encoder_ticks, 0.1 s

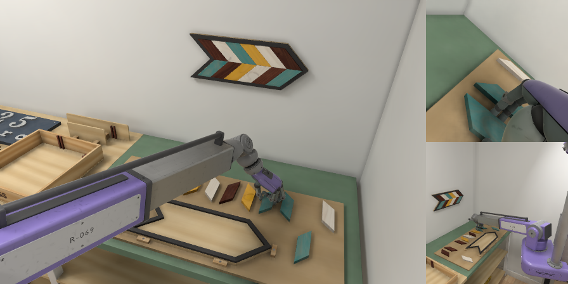R joints 36 78 306 -38 -68 82, 656 -562 28, 0 0 -100, -28 -96 0, 32, tips 15 23 121, 23 70 123, 6 70 122, -8 30 75, -17 31 66. Torso joints 697. Base. Camera -190 -374 775, 85 1 -53, 2 -100 2
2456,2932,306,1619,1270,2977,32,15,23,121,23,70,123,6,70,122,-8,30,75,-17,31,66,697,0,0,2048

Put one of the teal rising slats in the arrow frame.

2456,2939,303,1620,1258,2980,17,18,53,110,21,53,119,5,54,117,-8,30,71,-16,31,62,697,0,0,2048
